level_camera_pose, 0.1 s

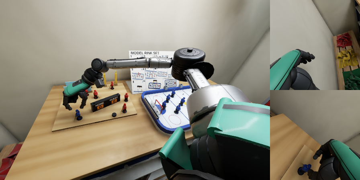R -234 351 338, -11 99 -5, -90 -12 -41, 16, tips 14 25 124, 15 70 125, 6 43 74, -10 40 66, -21 39 59. L -504 205 -245, 0 100 0, 71 0 -70, 96, tips 15 12 123, 21 -106 124, 4 -106 125, -13 -107 122, -28 -104 102. Base. Head -46 29. Camera 438, 6 56 83, 99 -10 0
R442588335489599495410488459016t500500500i500500500m500500500r500500500l500500500 L374551189500600500571500430096t500500500i500500500m500500500r500500500l500500500 B500500500 E500500

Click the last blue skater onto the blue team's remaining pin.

R441591335489599495410488459017i500499500m500501500 E501500
